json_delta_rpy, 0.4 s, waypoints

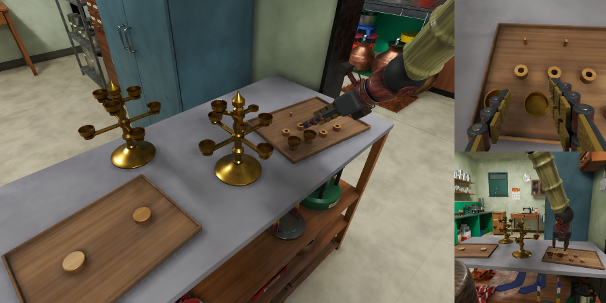R 608 -423 901, 67 -5 -74, -8 -100 0, 50. Camera 260 232 1348, 59 -51 -63, -67 -74 -2

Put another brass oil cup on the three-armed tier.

{"arm": {"position": {"x": -6.0, "y": -6.2, "z": -8.7}, "rotation": {"roll": -0.2, "pitch": 0.0, "yaw": -1.3}}}
